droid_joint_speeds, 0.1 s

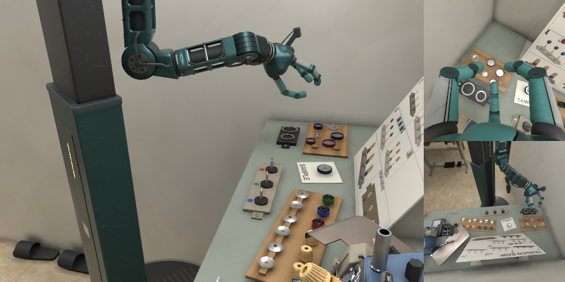R joints 36 -12 114 56 -55 71, 466 -169 187, 67 -37 -64, -65 -71 -26, 44, tips 0 -30 153, 26 15 152, -26 15 152. Torso joints 802. Base. Camera -363 -938 534, 49 76 -42, 83 -56 -4

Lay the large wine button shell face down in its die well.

[0.00, 0.01, 0.02, -0.01, -0.01, 0.02, 0.70, 0.000, 0.000, 0.000, 0.000, 0.000, 0.000, 0.000, 0.000, 0.000, -0.086, 0.000, 0.000, 0.00]
